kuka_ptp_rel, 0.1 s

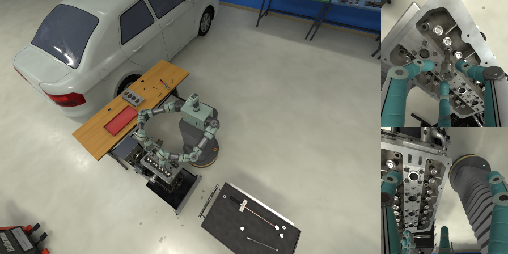R joints 95 44 -82 92 147 -127 -69, 504 -242 1032, -12 9 -99, -96 26 14, 142, tips 0 -83 146, 71 41 147, -71 41 147. L joints 79 2 -60 71 112 -139 -79, 596 -15 994, 17 0 -99, 97 -18 17, 43, tips 0 29 146, 26 -15 147, -25 -15 147. Torso joints 361. Base. Camera 750 552 2515, -37 -34 -87, -56 82 -9

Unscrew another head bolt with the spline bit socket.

L: GRIP(33.6)
